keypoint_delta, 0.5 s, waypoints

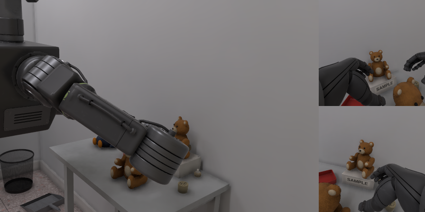R 24 429 977, -20 82 54, 83 -15 54, 60, tips 13 4 105, 18 77 105, 4 78 105, -10 78 102, -22 74 92. L -102 388 1092, 60 73 -33, -74 36 -56, 60, tips 13 -4 105, 17 -74 106, 4 -78 105, -10 -77 102, -23 -76 91. Base. Camera 562, 2 25 97, 100 -6 0

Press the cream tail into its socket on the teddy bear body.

R561494565562531438516539427t500512499i500491500m500492500r500491500l499498499 L516458538558474527518441463t500486499i500509500m500510500r500508500l500504500 B500499500
